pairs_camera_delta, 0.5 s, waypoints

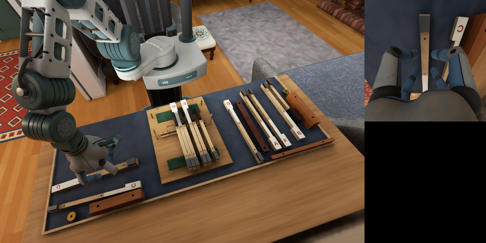R -265 153 586, 7 55 83, -44 76 -47, 48, tips 0 -34 157, 33 0 157, 0 33 158, -33 0 157. Base. Camera 621, -6 -56 -83

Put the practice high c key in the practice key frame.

position x=+0 y=+13 z=+19 rotation rx=-0.3 ry=-0.3 rz=+0.0 grip=+1 thumb thumb_x=+0 thumb_y=+0 thumb_z=+0 index index_x=+0 index_y=+0 index_z=+0 middle middle_x=+0 middle_y=+0 middle_z=+0 ring ring_x=+0 ring_y=+0 ring_z=+0 | base forward=+0 left=+0 turn_left=+0.0
